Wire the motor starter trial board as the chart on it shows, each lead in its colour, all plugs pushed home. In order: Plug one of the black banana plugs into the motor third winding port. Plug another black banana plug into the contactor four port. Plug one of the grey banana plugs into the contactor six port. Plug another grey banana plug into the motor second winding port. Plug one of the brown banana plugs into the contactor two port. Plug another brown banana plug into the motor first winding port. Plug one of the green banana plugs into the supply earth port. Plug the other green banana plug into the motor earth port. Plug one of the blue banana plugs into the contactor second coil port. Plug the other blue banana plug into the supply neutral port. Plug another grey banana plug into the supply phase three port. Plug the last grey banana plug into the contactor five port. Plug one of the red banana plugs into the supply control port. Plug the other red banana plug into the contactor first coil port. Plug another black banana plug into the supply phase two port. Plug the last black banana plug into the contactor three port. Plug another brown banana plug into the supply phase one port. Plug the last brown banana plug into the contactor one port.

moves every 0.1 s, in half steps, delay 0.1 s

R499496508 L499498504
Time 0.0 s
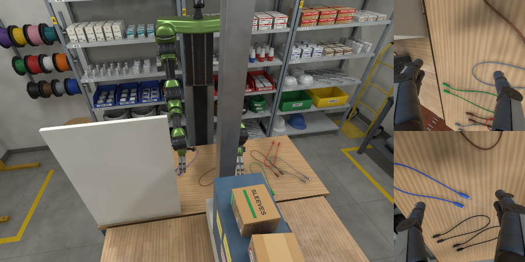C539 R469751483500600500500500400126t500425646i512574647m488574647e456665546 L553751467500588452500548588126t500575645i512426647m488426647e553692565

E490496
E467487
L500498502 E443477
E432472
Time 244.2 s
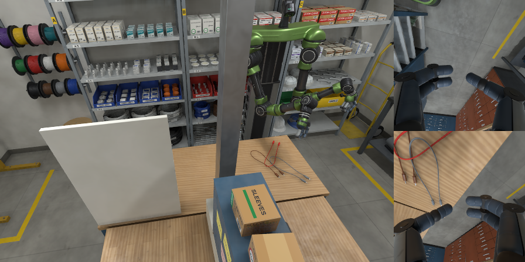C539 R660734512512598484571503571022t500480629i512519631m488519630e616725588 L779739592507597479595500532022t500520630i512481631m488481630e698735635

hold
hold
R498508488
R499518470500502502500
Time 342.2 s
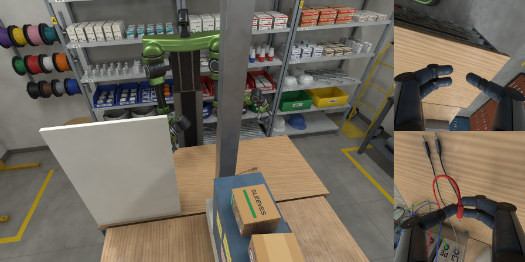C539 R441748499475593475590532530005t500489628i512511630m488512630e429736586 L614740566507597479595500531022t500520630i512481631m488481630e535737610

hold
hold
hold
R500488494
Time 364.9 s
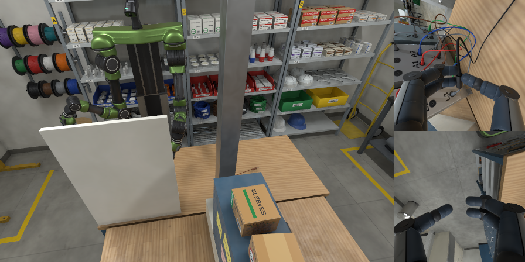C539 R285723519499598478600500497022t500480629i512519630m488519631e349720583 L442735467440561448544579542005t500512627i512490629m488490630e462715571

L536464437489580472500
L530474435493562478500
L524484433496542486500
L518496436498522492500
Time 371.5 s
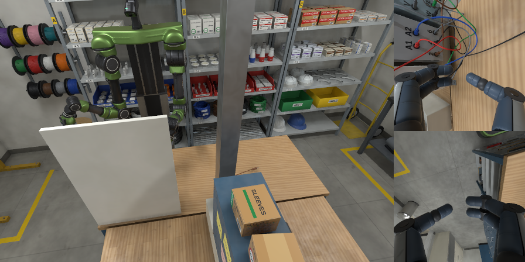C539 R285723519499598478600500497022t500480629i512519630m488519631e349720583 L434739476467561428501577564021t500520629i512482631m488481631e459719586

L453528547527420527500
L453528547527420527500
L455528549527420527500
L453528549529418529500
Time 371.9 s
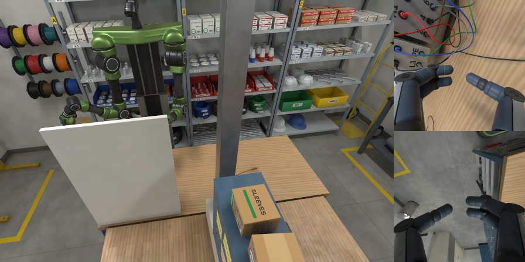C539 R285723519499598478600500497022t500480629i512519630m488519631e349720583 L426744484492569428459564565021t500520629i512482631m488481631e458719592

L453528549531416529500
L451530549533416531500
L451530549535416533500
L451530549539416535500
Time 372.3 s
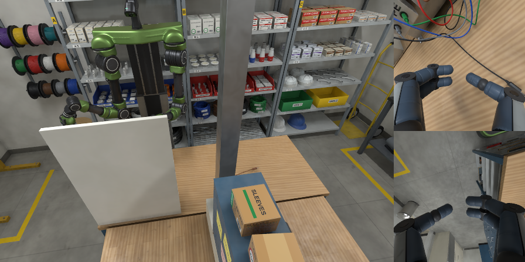C539 R285723519499598478600500497022t500480629i512519630m488519631e349720583 L419749492512581442422544545021t500520629i512482631m488481631e457719594

L453530547543416535500
L453528547547418535500
L455528547549418535500
L457528545551422535500
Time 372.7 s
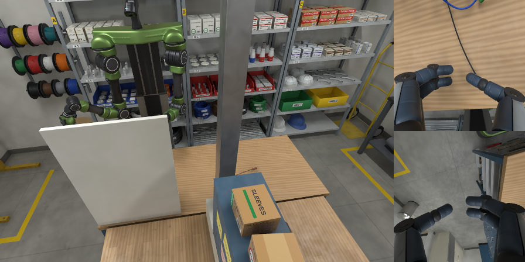C539 R285723519499598478600500497022t500480629i512519630m488519631e349720583 L411755500516595472402519509021t500520629i512482631m488481631e456719591

L459528543551426535500
L465524539547436531500
L473518531537452523500
L483510520524468515500
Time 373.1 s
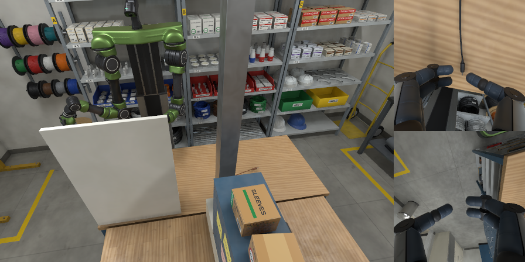C539 R285723519499598478600500497022t500480629i512519630m488519631e349720583 L403760508503600504404504471021t500520629i512482631m488481631e454719588

hold
hold
hold
L502500502
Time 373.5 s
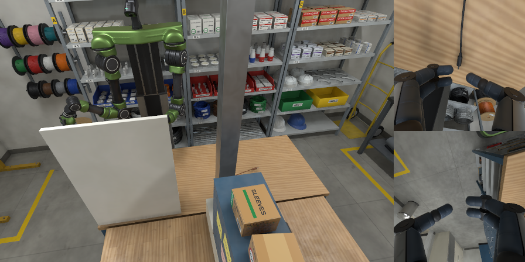C539 R285723519499598478600500497022t500480629i512519630m488519631e349720583 L402761510497599512408502462021t500520629i512482631m488481631e454719588

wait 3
L502514502500502500500
L502532502500504500500
L502554502500506500500
L502568502500508500500
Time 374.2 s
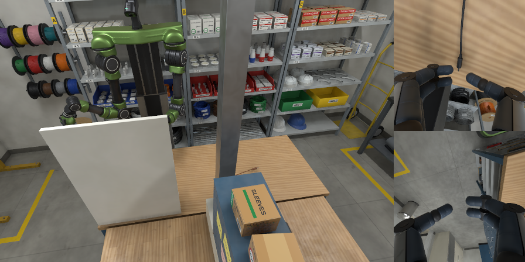C539 R285723519499598478600500497022t500480629i512519630m488519631e349720583 L402764510497599512407502463021t500520629i512482631m488481631e455719588

L504568502
L502558502498504500500
L502544502
L502534502
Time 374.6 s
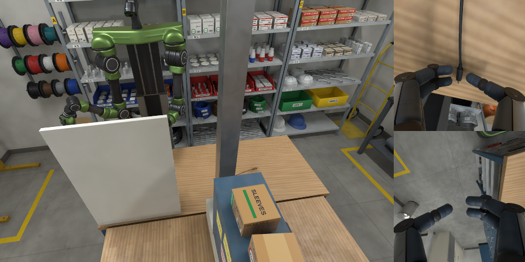C539 R285723519499598478600500497022t500480629i512519630m488519631e349720583 L402775510498599512406502466021t500520629i512482631m488481631e455719588

L502524502
L502516502
hold
hold
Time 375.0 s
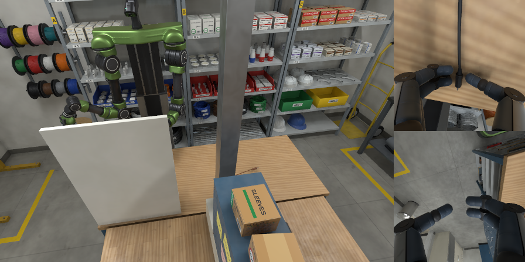C539 R285723519499597478600500497022t500480629i512519630m488519631e349720583 L402778510497599512406502466021t500519628i512482630m488481631e455719588

Lt500501502
hold
Li500500501
Lt500502503
Lt500497502i500504501m500505500
L504510504
L504512504t500496501i500505501m500505500
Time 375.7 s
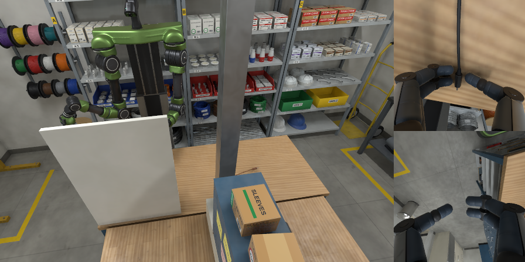C539 R285723519499597478600500497022t500480629i512519630m488519631e349720583 L401778509497599511406501466019t500518629i512482630m488482631e455719588

Lt500496501i500505500m500505500
Lt500496501i500505501m500505500
Lt500497501i500504500m500505499
Lt500501501i500499500m500501499
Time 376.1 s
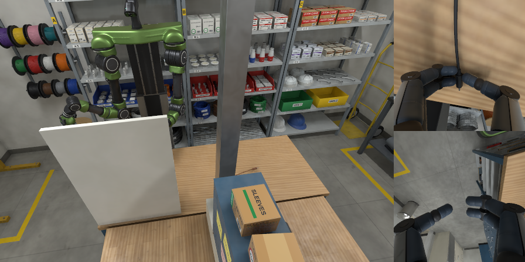C539 R285723519499598478600500497022t500480629i512519630m488519631e349720583 L401778509497599511406501466008t500513628i512488630m488488631e455719588

Lt500496498i500503498m500505497
Lt500492496i500506497m500508496
Lt500489494i500509496m500510495
hold
hold
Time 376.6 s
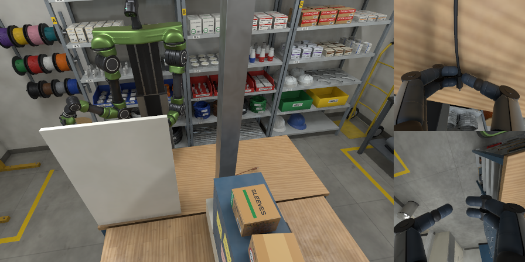C539 R285723519499598478600500497022t500480629i512519630m488519631e349720582 L401779509497599511406501466005t500511627i512489629m488489630e455719588

L504504504
L504498504
L504484504
L502468504500502500500
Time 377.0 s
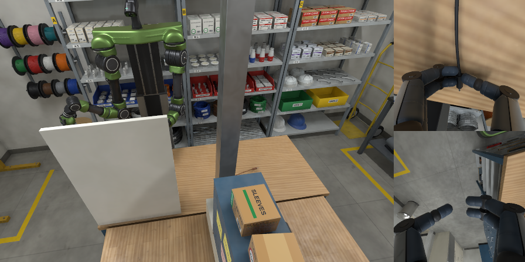C539 R285723519499598478600500497022t500480629i512519630m488519631e349720582 L402779509498599511406502466005t500511627i512490629m488489630e455719588

L502446500496506500500
L500432494492514496500
L500426484480530491500
L499428472470546487500
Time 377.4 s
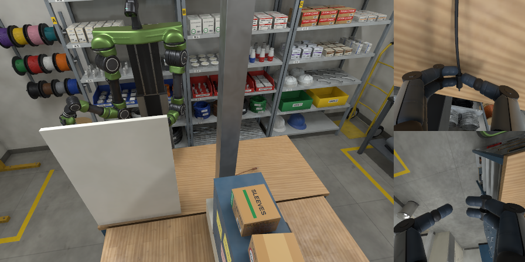C539 R285723519499598478600500497022t500480629i512519630m488519631e349720582 L402773509498599511405501468005t500511627i512490629m488489631e455719588

L501434462460560481500
L501440454453570479500
L503444452451578479500
L503444452451580479500
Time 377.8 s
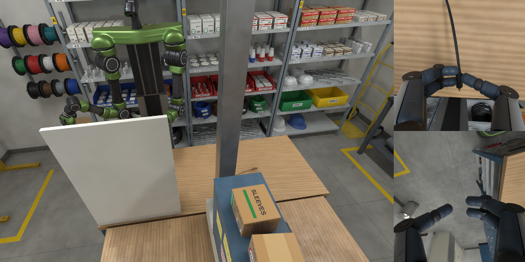C539 R285723519499598478600500497022t500480629i512519630m488519631e349720583 L402760503508599488400508499005t500511627i512490629m488489631e453718586

L505442450451582479500
L503442450453584479500
L505442448455584479500
L505444448457586481500
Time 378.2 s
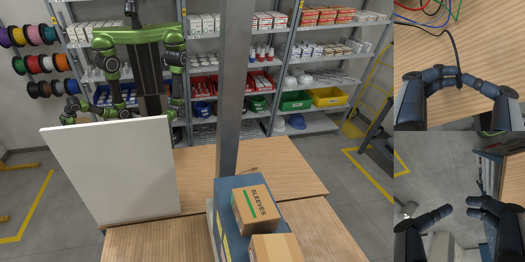C539 R285723519499598478600500497022t500480629i512519630m488519631e349720583 L402751493506590457412525541005t500511627i512490630m488489631e452718585

L507444446458586483500
L507444446458586483500
L507444446458584485500
L507444446456584485500
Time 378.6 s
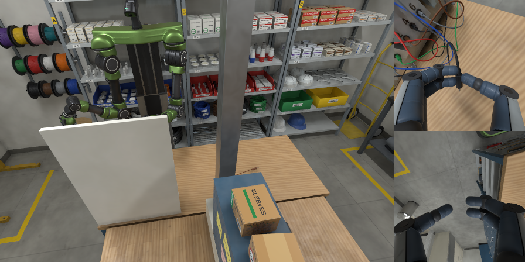C539 R285723519499598478600500497022t500480629i512519630m488519631e349720583 L403741483487577437444547568005t500511627i512490630m488489631e452717581

L509444446456582485500
L509444446454582487500
L509444446454582485500
L507444444456582485500
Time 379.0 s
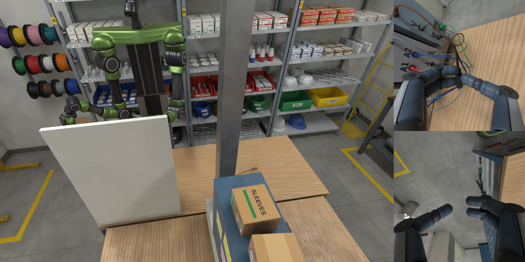C539 R285723519499598478600500497022t500480629i512519630m488519631e349720583 L403731473460562432483568571005t500511627i512490630m488489631e452716576

L506442442456582483500
L506442442458584483500
L506440440457584481500
L506440440459584479500
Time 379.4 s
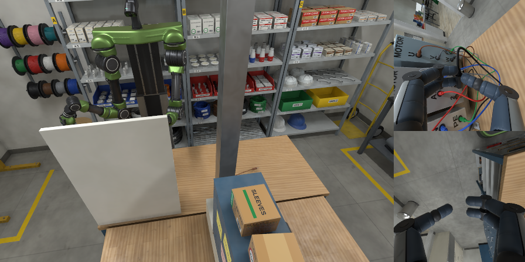C539 R285723519499598478600500497022t500480629i512519630m488519631e349720583 L403722463434550443520584550005t500511627i512490630m488489631e453712564

L506444438461580479500
L506450438465572481500
L508464436474554485500
L510480436484536490500
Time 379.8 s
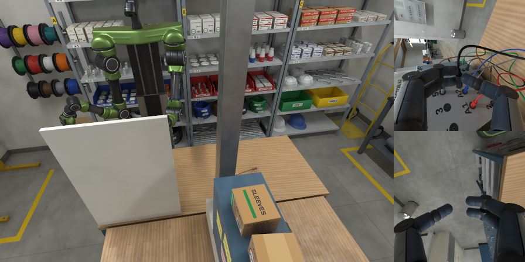C539 R285723519499598478600500497022t500480629i512519630m488519631e349720583 L404712453418548468546588514005t500511627i512490630m488489631e453703548

L510494438492518494500
L510502440
L509504452498502498500
L509504466
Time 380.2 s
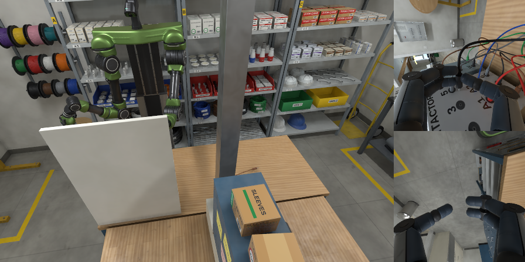C539 R285723519499598478600500497022t500480629i512519630m488519631e349720583 L405711442416550478551586500005t500511627i512490630m488489631e452694536

L506502482
hold
hold
L502498502
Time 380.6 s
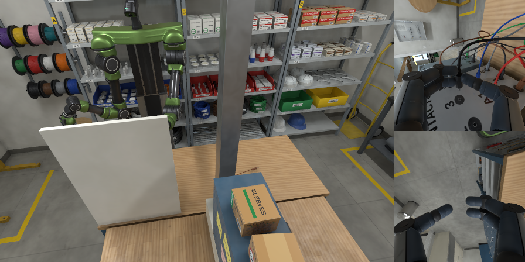C539 R285723519499598478600500497022t500480629i512519630m488519631e349720583 L406711437416550478551586500005t500511627i512490630m488489631e453691533

hold
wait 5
L504500494498502500500
L506500482498506500500
L507498474
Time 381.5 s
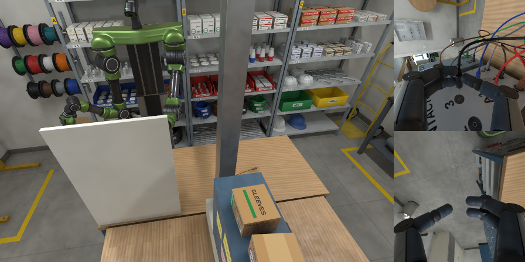C539 R285723519499598478600500497022t500480629i512519630m488519631e349720583 L406712436416550478551586499005t500511627i512490630m488489631e453690533

L507498474498502500500
L505498476
L505498480
L506498484
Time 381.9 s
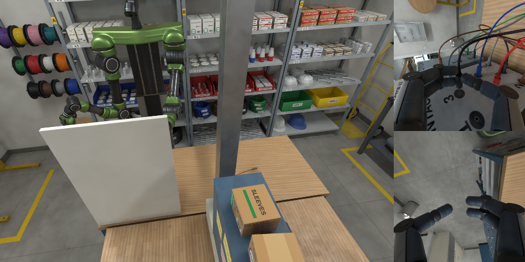C539 R285723519499598478600500497022t500480629i512519630m488519631e349720583 L406712431416550479551586497005t500511627i512490630m488489631e453686529

L504498488
L504498492
hold
hold
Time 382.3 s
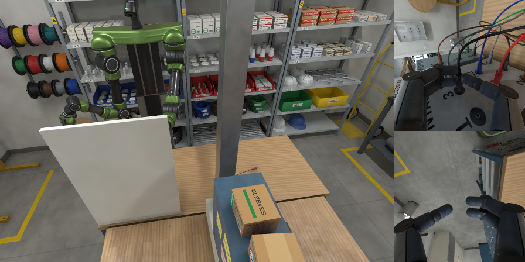C539 R285723519499597478600500497022t500480629i512519630m488519631e349720583 L407712429416550479551586497005t500511627i512490630m488489631e453683527

L502498498
hold
hold
L504498494t500487492i500511494m500513493
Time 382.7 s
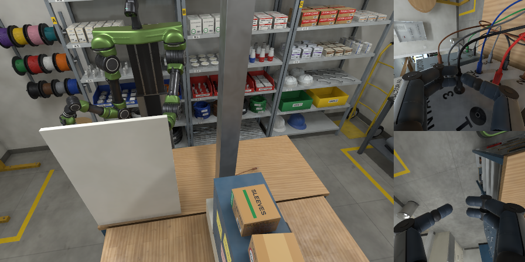C539 R285723519499598478600500497022t500480629i512519630m488519631e349720583 L407712429416550479551586498005t500511627i512490630m488489631e453683526

L504498488t500487491m500513492
L506496482t500487491i500512493
L506498482m500514492
L507496480
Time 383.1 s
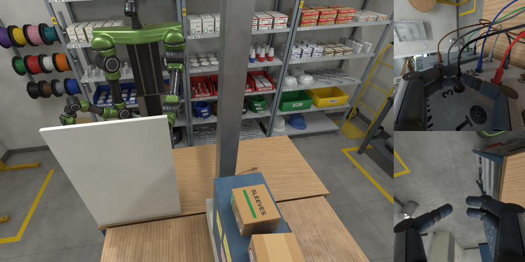C539 R285723519499597478600500497022t500480629i512519630m488519631e349720583 L407712428416550479551586497004t500510626i512490630m488489631e453682525

L507496478
hold
L506496486
L504496492
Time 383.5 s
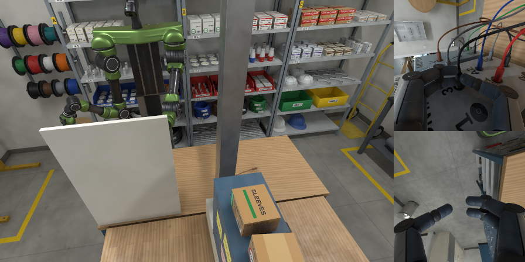C539 R285723519499597478600500497022t500480629i512519630m488519631e349720583 L407712426416550479551586497003t500510626i512490630m488489631e453679523

L502496498
hold
L502496498
hold
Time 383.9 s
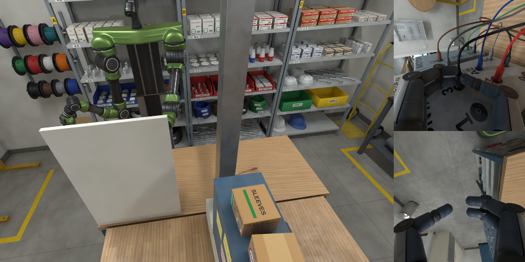C539 R285723519499598478600500497022t500480629i512519630m488519631e349720582 L407712427416550479551586497003t500510626i512490630m488489631e453680524

hold
R518500500500494500500 L502496498t500488493i500511494m500513492
R542502495500488500500 L502496500t500493496i500507496m500509494
R578504486502478500500 Lt500502501i500498499m500500498
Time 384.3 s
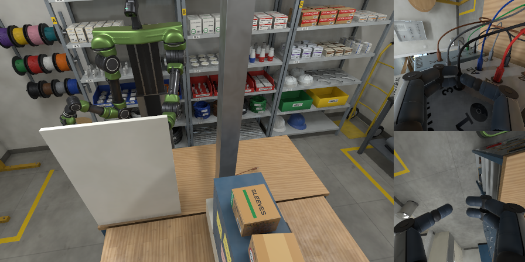C539 R286723519500598478600500499022t500480629i512519630m488519631e349720583 L407712427416550479551586497003t500510626i512490630m488489631e453680524

R608506481502468500500 L502496502t500509503i500492501m500493499
R631506477502462500500 Lt500510504i500492501m500492500
R645508476502458500500 L502498508t500509503i500493501m500493500
R651508476502456500500 L502496518t500504501i500497500m500497500
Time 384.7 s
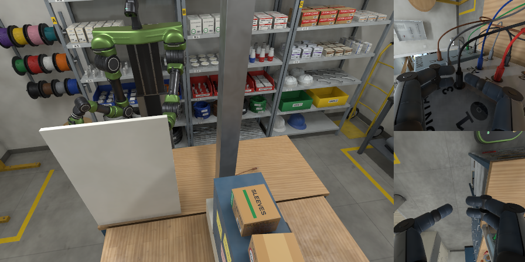C539 R304724515503598480599501516022t500480629i512519630m488519631e354720589 L407711426416550479551586497018t500518629i512483630m488483630e453681524

R651508476502454500500 L501496530t500501500i500499500
R653508474502454500500 L501494546t500499500
R653508474502454500500 L502494560
R653510474502454498500 L502492576
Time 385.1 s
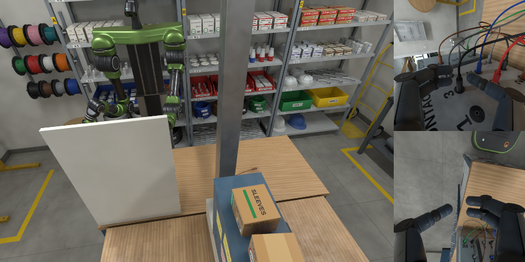C539 R326725511506598482592501538022t500480629i512519630m488519631e354719598 L408711430416550479552586497022t500521630i512481630m488481630e453685527

R653510474502454498500 L506490590
R653510472502454498500 L521492602498500498500
R655508472502454498500 L539496607496498496500
R657508472502454498500 L565506606492496490500
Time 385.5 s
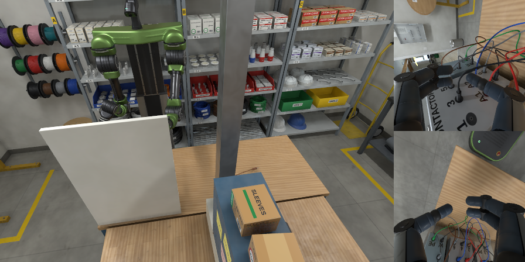C539 R355727505510599486577501564022t500480629i512519630m488519631e349719597 L409710446417550477552585497022t500520630i512481630m488481630e454696538

R655508474502454500500 L587514604488492486500
R655508474502454500500 L605522599486490482500
R655508474502454500500 L613524599487488480500
R655508472502456500500 L615526597487488478500
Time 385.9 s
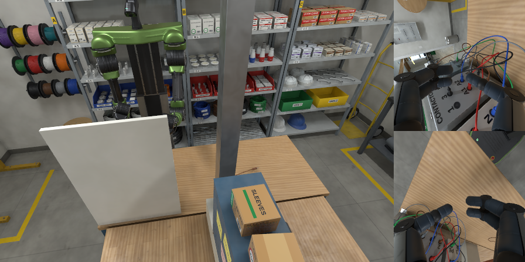C539 R380729500512599491558501581022t500480629i512519630m488519631e350720587 L424712463422555470559580494022t500520630i512481630m488481630e458708554

R655510472502456500500 L615526597489488476500
R655510472500456500500 L615526597489488474500
R653508472500454498500 L615526597491488474500
R653508472500454498500 L615528597493488474500
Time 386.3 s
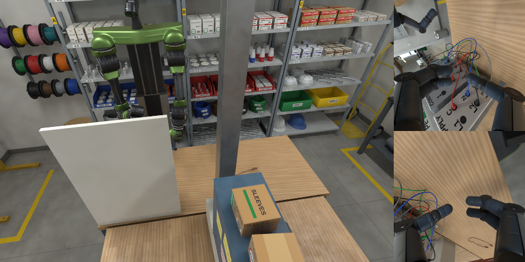C539 R406731496513599495535500594022t500480629i512519630m488519631e358719575 L444717478433563460570571494022t500520630i512481630m488481630e462715572

R653508472502454500500 L614528595495488474500
R655508472502454500500 L614528595497488472500
R655508472502456500500 L614526595499488472500
R653506470500456500500 L614526595503488470500
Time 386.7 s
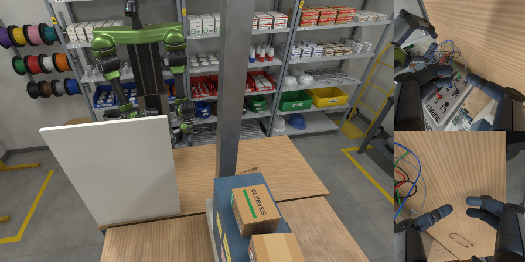C539 R432733491512599500509499600022t500480629i512519630m488519631e370716565 L463722494446570454580560497022t500520630i512481630m488481630e463719589

R651506472500456500500 L614526595505486470500
R647506472500456498500 L614526595505486470500
R637506474500460498500 L612528595507488472500
R611504479500468498500 L612528595509488472500
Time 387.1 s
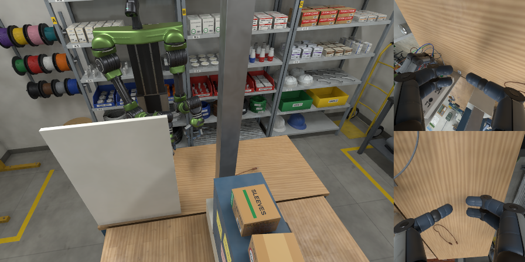C539 R454734486511599503487498599022t500480629i512519630m488519631e385708555 L481726508460578452588548504022t500520630i512481630m488481630e460720601

R580502486500476498500 L612528593511488472500
R544500491 L612526595513488472500
L612526595515488472500
R504498498498498498500 L612526593519486473500
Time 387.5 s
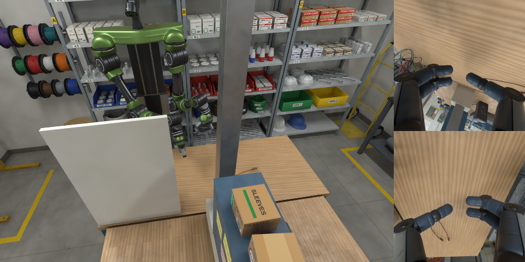C539 R471735483510599506471497596022t500480629i512519630m488519631e394702550 L503731525477586455594532513022t500520630i512481630m488481630e455719609

L612528593521486473500
L614528593521486475500
R498498502 L614528593523488475500
R498498502 L612526591523488477500
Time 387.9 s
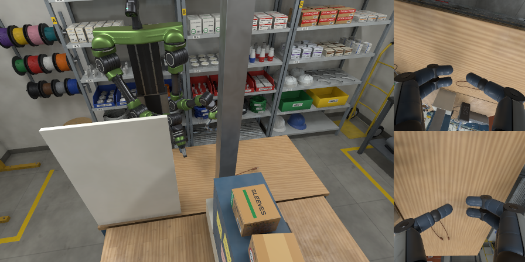C539 R471735483511599505471498596022t500480629i512519630m488519631e395701550 L522736540493593464596516522022t500520630i512481630m488481630e451719609

L604524585523488479500
L584520570520490483500
L561514552516492490500
L537508531510494494500
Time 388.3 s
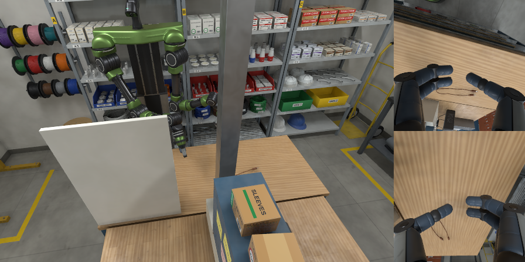C539 R471735483511599505471498596022t500480629i512519630m488519631e395701550 L539740554504597475595504530022t500520630i512481630m488481630e452719606

hold
hold
L498498502502500498500
hold
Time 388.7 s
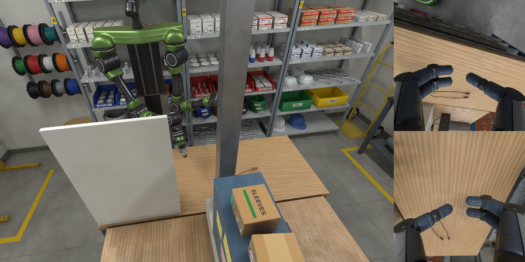C539 R471735483511599505471498596022t500480629i512519630m488519631e395701550 L542741556506597478595501532022t500520630i512481630m488481630e454719604

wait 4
R496498502 L496498502
hold
hold
L496498502
hold
hold
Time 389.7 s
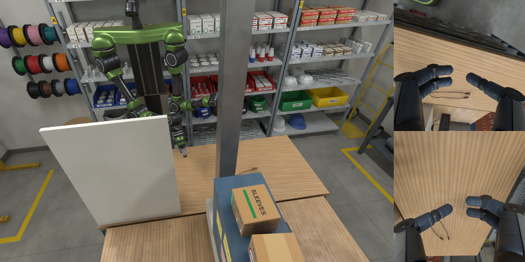C539 R471735483511599505471498596022t500480629i512519630m488519631e394701550 L542741556507597479595500531022t500520630i512481630m488481630e453719605

B500502500
B500507500
B500514500
B500522500
B500529500
